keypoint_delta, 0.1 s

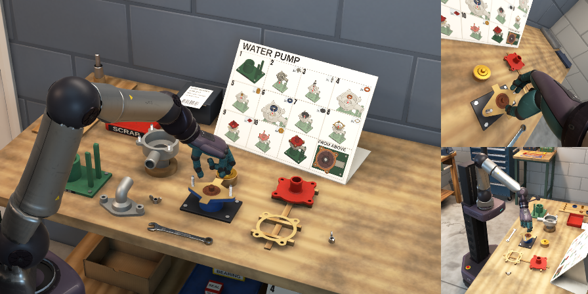R -5 1075 1493, 0 100 0, 98 0 18, 37, tips 15 21 125, 24 73 125, 7 73 125, -10 40 66, -21 39 60. Base. Camera 1187, 1 56 83, 100 -2 0

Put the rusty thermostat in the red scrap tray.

R502500501496501499504501501t500500500i500501500m500500500r500500499l501500499 B500500500
